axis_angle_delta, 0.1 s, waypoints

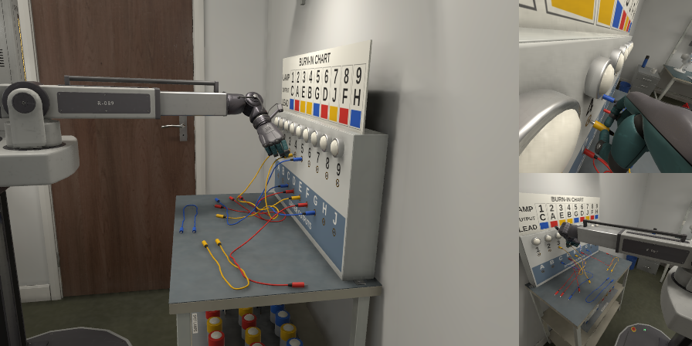R 819 -45 216, 43 -3 -90, -6 -100 0, 0, tips 18 38 104, 20 57 103, 7 32 69, -8 29 63, -17 31 56. Base. Camera 398 -1246 469, 26 94 -23, 97 -26 2

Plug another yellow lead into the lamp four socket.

position: 0.2 0.0 0.1; thumb: 0.1 1.0 -0.7; index: 0.1 -0.7 -0.4; middle: 0.0 0.0 0.0; ring: -0.1 0.0 0.0; little: 0.0 0.0 0.1
base: 0.0 0.0 0.0
